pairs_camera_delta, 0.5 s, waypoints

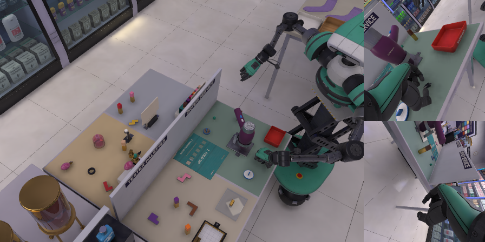R 379 -266 1939, -41 34 84, -55 64 -53, 14, tips 15 26 124, 15 67 125, 7 43 74, -10 40 66, -22 40 59. L 419 212 1628, -3 63 78, 43 71 -55, 11, tips 17 -28 106, 18 -66 108, 6 -43 74, -10 -40 66, -21 -39 60. Base. Camera 1397, 3 -63 -78

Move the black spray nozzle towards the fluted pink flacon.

R: position x=+0 y=+0 z=+0 grip=+1 thumb thumb_x=-1 thumb_y=+0 thumb_z=+0 index index_x=+0 index_y=+0 index_z=+0 middle middle_x=+0 middle_y=+0 middle_z=+0 ring ring_x=+0 ring_y=+0 ring_z=+0 little little_x=+0 little_y=+0 little_z=+0 | L: position x=-1 y=+9 z=+10 rotation rx=-0.5 ry=+0.3 rz=+0.4 grip=+1 thumb thumb_x=+0 thumb_y=+0 thumb_z=+1 index index_x=+0 index_y=+0 index_z=-1 middle middle_x=-1 middle_y=+0 middle_z=+0 ring ring_x=+0 ring_y=+1 ring_z=+0 little little_x=+0 little_y=-1 little_z=+0 | base forward=+0 left=+0 turn_left=+0.0
